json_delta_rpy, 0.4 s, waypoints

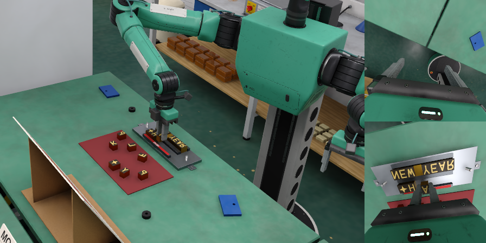R 459 -227 53, 0 1 -100, 24 97 1, 19. L 467 424 233, 0 0 -100, 0 -100 0, 110. Base. Camera 1672 721 1055, -70 -50 -52, -62 78 9

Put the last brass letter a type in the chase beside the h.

{"right": {"position": {"x": -1.8, "y": -3.1, "z": -19.4}, "rotation": {"roll": 0.0, "pitch": -0.1, "yaw": -0.2}, "grip": 0.00}, "left": {"position": {"x": 0.2, "y": 0.0, "z": 0.1}}, "base": {"forward": 0.6, "left": 0.1, "turn_left": 0.0}}
